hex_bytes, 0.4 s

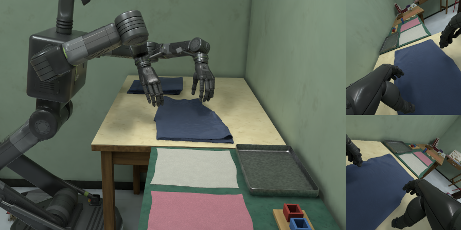R -57 471 1510, 14 99 4, 36 -1 -93, 84, tips 15 -3 124, 21 96 125, 4 96 125, -12 96 122, -27 96 107. L 117 473 1585, -15 99 -5, -33 0 94, 83, tips 15 3 125, 21 -95 125, 4 -96 125, -13 -96 122, -28 -96 107. Base. Camera 559, 1 34 94, 100 -2 0

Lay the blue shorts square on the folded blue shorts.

7F47B880A8058088482188008008008008008008008008008008008008008008008037E680480080080020D800800800800800800800800800800800800800800800800800800
